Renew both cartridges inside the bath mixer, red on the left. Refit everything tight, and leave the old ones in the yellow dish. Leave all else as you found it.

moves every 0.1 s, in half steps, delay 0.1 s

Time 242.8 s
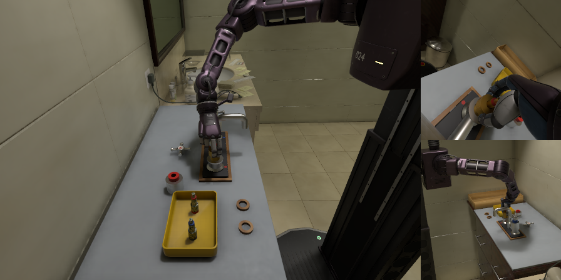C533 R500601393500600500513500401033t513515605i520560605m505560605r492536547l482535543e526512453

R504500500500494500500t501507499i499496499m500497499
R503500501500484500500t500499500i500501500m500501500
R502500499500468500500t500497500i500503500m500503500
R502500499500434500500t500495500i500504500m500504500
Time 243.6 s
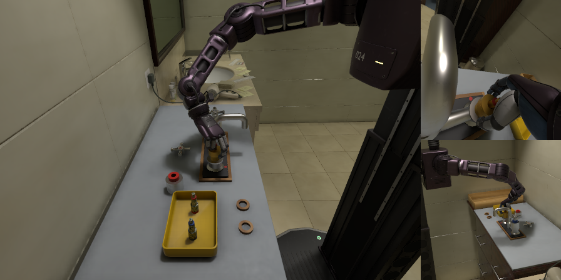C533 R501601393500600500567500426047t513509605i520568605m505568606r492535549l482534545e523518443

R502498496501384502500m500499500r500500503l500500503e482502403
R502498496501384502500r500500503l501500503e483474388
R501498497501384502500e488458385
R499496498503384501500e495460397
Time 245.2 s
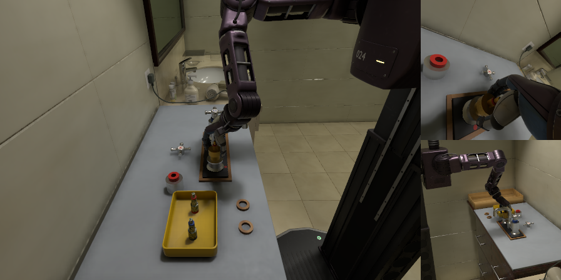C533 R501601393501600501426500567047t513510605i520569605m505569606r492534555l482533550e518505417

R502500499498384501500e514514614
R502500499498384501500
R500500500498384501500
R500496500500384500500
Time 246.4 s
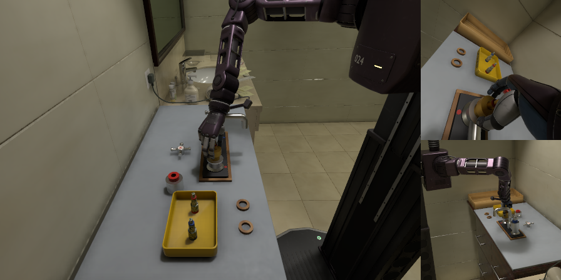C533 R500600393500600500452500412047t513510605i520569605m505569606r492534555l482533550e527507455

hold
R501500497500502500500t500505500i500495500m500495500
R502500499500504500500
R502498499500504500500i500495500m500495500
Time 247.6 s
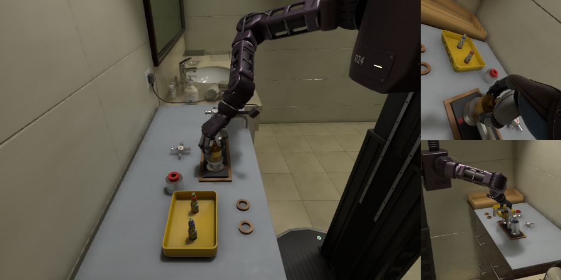C533 R501601393501600500408501462033t514517604i520562605m506563605r492534554l482533549e535526463

R502498499501590502500r500500498e465508439
R502500496500582500500r500500498l501500498e442458414
R504502495502588499500r500500498l500500498e423406371
R502500499503600501500e428388342
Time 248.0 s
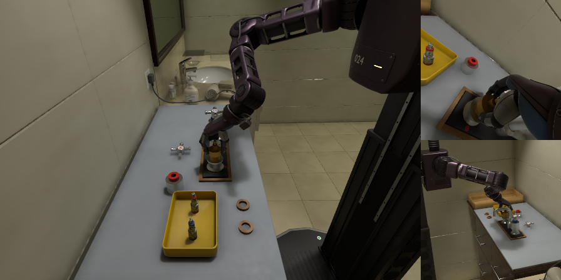C533 R500601393500600499403501523032t513517604i521562605m504563605r492534551l483533546e528528451

R501498502503610501500i498489497r499500498l500500498e454410350
R501498502503616501500e479450379
R503498501502618499500e492476404
R503498501502618499500i498490498r500501498l500501499e499486426
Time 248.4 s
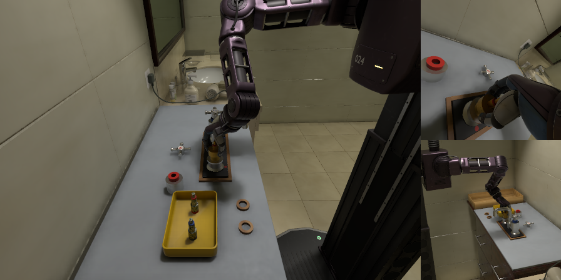C533 R500601393499600500444500583032t513516604i521561605m504562605r492534549l482533544e518512424

R504498500500616500500e500500443
R504498500500616500500e502502458
R504498500499616498500e502504466
R503498498499616498500i498491498m501490497r500501499l500501499e502510477
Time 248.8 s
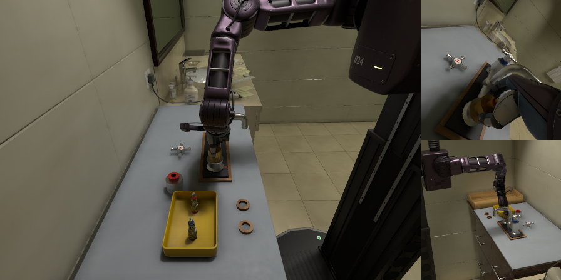C533 R500601393499600500520500598032t513516604i520561605m504561605r492535548l482534544e518511413

R505498497500614500500e501514490
R505500497500616500500e500516504
R504500495500616500500
R504498495498616501500e497524556
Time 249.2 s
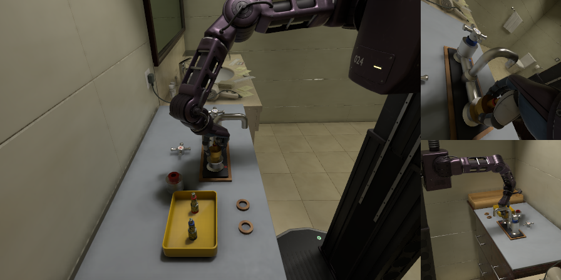C533 R500601393499600501583500555033t513516604i520561605m505562605r492535547l482535543e518513410

R503498498498614501500e501526584
R503498498497616499500
R502500496499616498500
R502500496500616500500e518508604
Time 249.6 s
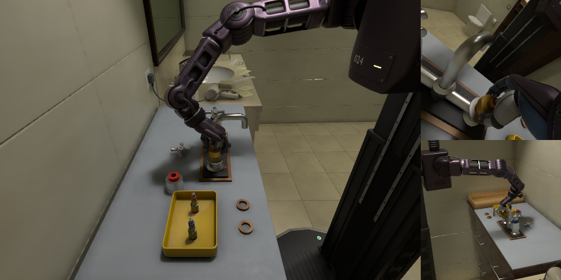C533 R500601393500600500598500480033t513516604i520561605m505562605r492535547l482535543e518517424

R501498497500616500500e528512617
R501498497498616501500
R501498497500616500500
R501498497500614500500
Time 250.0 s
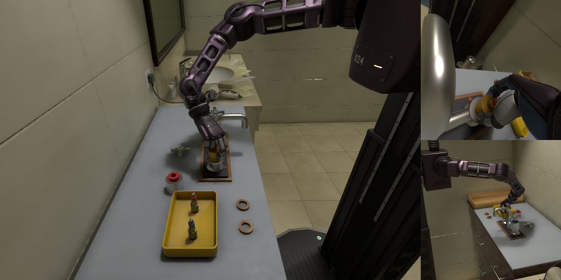C533 R501601393500600500555501417033t514516604i520561605m506562605r492535547l482535543e523518444

R501498497498580501500
R502498499498538501500
hold
hold
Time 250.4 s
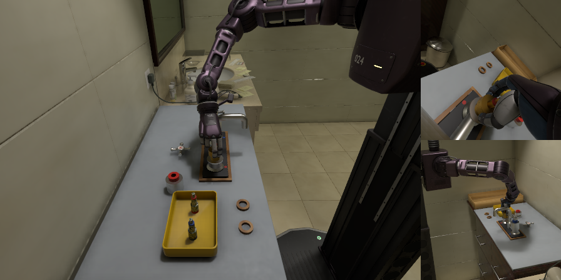C533 R501601393500600500512500401033t513516604i520561605m506562605r492535547l482535543e526513453

R499498498500498500500t500517496i499492498m500491497r500501500
R499498498500494500500t500507499i500497499m500496499
R501498497500484500500t500499500i500501500m500501500r500499500
R501498497500466500500t500497500i500503500m500503500r500499500
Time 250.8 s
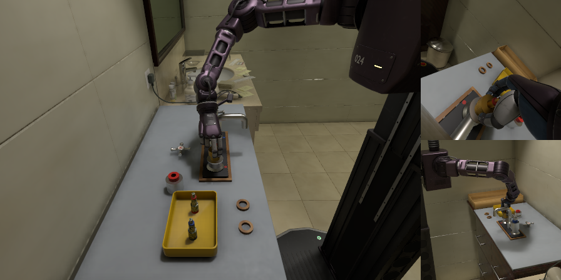C533 R500601393500600500514500401033t513516604i520561605m506562605r492536547l482535543e526513454

R502500499500434500500t499495500i499504500m500505500
R502500499501404502500t499494500i499507500m500506500r500500503l500499503
R502500499500388500500t499496500i500505500m500504500r500499503
R502500496502384499500t499499500r500499506l500499505
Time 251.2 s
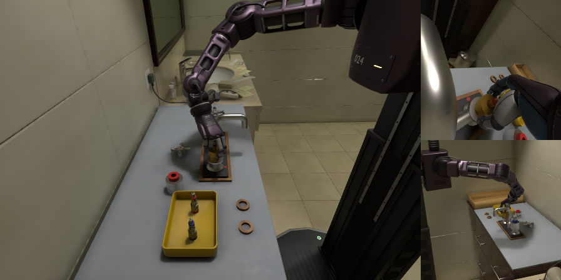C533 R500601393499600500559500419045t513510604i520567605m505568605r492535549l482534544e524517448

R503500498502384499500
R503498498503384501500r500500502e479500398
R503500498503384501500r500500502l500500501e483472386
R501498497501382502500l500500501e487456381
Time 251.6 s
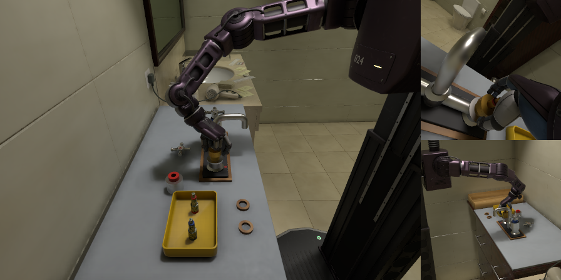C533 R500601393500600499597500475046t512510604i520569605m506569605r492534553l482534548e520521430

R501498497501384502500r500500502l501499502e495458397
R501498502503382501500
R502498503503382501500e501476457
R501498502503384501500
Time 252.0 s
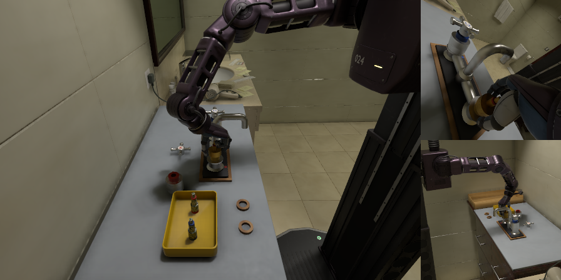C533 R500601393500600500581500559046t512510604i520569605m506569605r492534555l482533550e518513411

R502498499501384502500
R502500499502384499500e501470494
R503498498502384499500e498480513
R502498499500384500500e496486528
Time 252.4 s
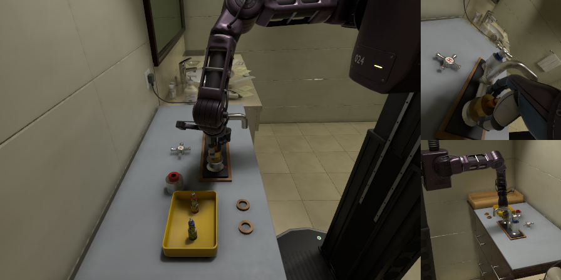C533 R500601393501600500514500599046t512510604i520569605m506569605r492534555l482533550e518508407

R502498499498384501500e497484533
R501498497498386501500e497490552
R503500498500386500500e497510579
R501500497499386503500e501508584
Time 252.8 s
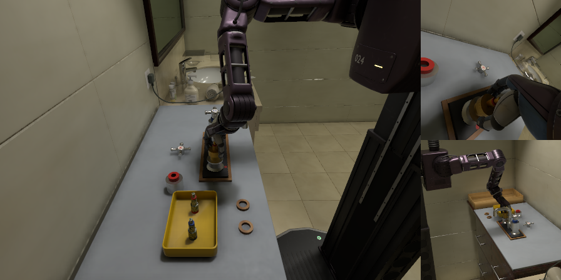C533 R500601393501600500440500580046t512510604i520569605m506569605r492534555l482533550e518505414

R500500500498384501500e507510595
R502500499498384501500e516516613
R502498499498384501500
R503500501498386501500
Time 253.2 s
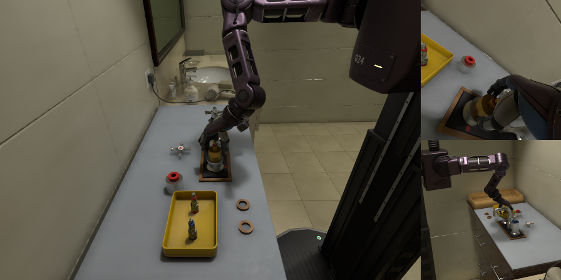C533 R501601393501600500401501514046t512510604i520569605m506569605r492534555l482533550e519507432

R500500500500384500500
R500500500500384500500
R497500507500384500500e549536602
R498498504498392501500e517494534
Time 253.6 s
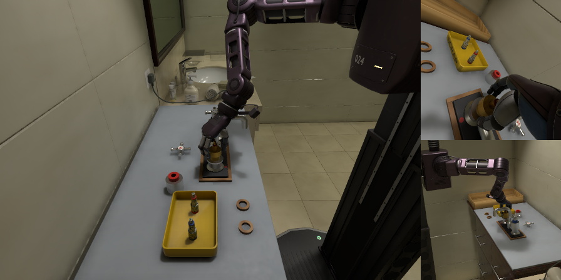C533 R501601393501600501420501440046t512510604i520569605m506569605r492534555l482533550e525509452

R496496498497428502500
hold
R499498498499494498500
R501500502
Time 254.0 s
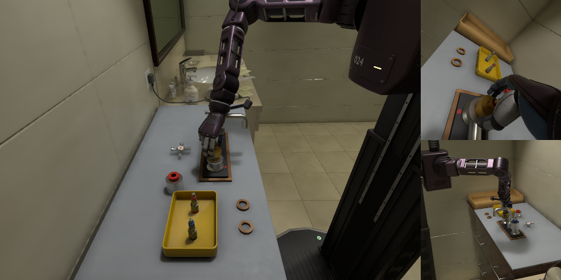C533 R500601393500600500452500412046t512510604i520569605m506569605r492534555l482533550e527508456

R501500502500500500500
hold
hold
R501500497500502500500t500505500i500495500m500495500
R501500497500504500500
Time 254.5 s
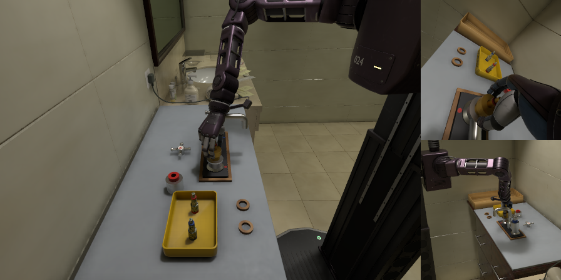C533 R500601393500600500452500412046t512510604i520569605m506569605r492534555l482533550e527508456

R501498497500506500500t500505500i500495500m500495500
R502498499500508500500t500504500i500495500m500495500
R502500499500516500500t500499500i500495500m500495500
R502500496500528500500i499500500m500497500e526550538
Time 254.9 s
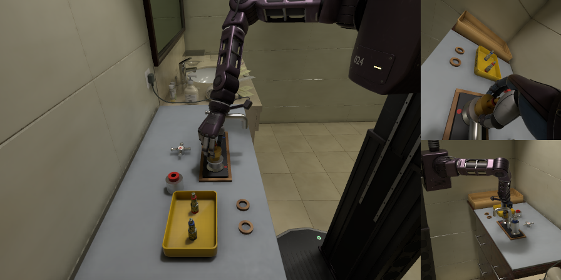C533 R500601393500600500449500414036t512514604i520563605m505563605r492534555l482533550e528509456

R502500496500560500500t501508499i499497500m500497499l500500499
R503500501500592500500t502519497i499494499m500495498r500500498l500500498
R501500502501612502500t503524495i499491498m499492497
R500498500501614502500t503520495m499489496r500500497l501500498
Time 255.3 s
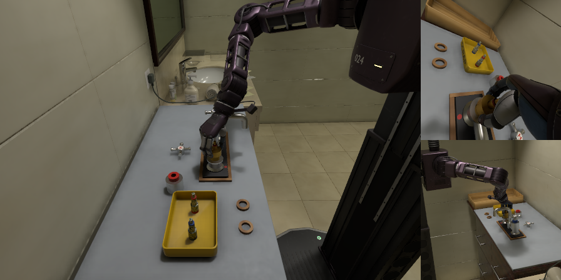C533 R501601393501600500421501438034t512516604i520561605m506562606r492534555l482533549e533522463

R499498498499602503500t502520495i499488497m499487496l501500498e484544456
R500498500499586503500r500500498e470516441
R502500496500580500500t501517496i499490498m500489497r500500498l500500498e444462417
R504500495502586499500t500514497i499492499m500491498r500500498l500500498e422404370
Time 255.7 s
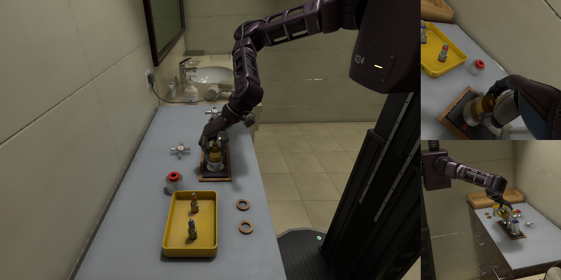C533 R500601393500600499400500503032t513517604i520561605m505562605r492534552l483533547e531531455

R502500499503600501500t501516496i499491498m500490497r500500498e426384343
R501498502504612500500t503518496i499489498m499488497r499500498l500501498e453408348
R501498502503616501500t503520495i498488497m499487496r499501498e478448377
R503498501502616499500e492476404
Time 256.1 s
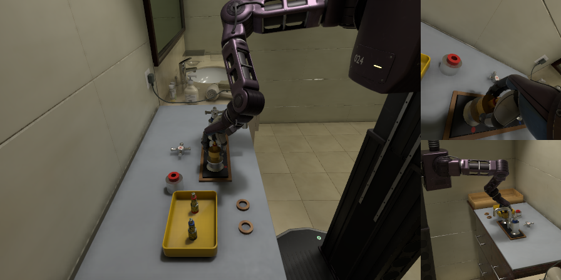C533 R500601393500600499422500563032t512517604i520561605m506562605r492534550l483533545e519514430

R503498501502616499500r500501499l500501499e498492428
R504500500502618499500t502521494r500501499e502498442
R504498500500616500500e501506457
R503498498500614500500e502508466
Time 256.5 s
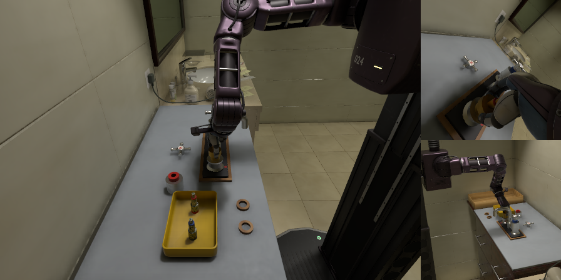C533 R500601393500600500490500600032t513516604i520560605m505561605r492535548l482534543e518511414

R503498498500616500500e502510477
R503498498500616500500e503510489
R503498498500614500500e500514504
R502498496500616500500
